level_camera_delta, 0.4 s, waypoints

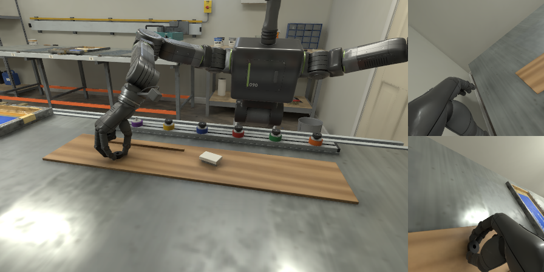R -234 320 565, 1 100 -1, -79 0 -62, 19, tips 15 26 124, 24 59 125, 7 62 125, -10 41 61, -21 40 56. L 562 4 580, 0 100 0, 20 0 98, 96, tips 15 12 123, 21 -106 124, 4 -106 125, -13 -107 122, -28 -104 102. Base. Camera 337, 1 42 91, 100 -2 0

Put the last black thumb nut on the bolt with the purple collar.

R500488500500500500485t500508499i499496499m499495498r500501496l500501497 L500500500 B500500500
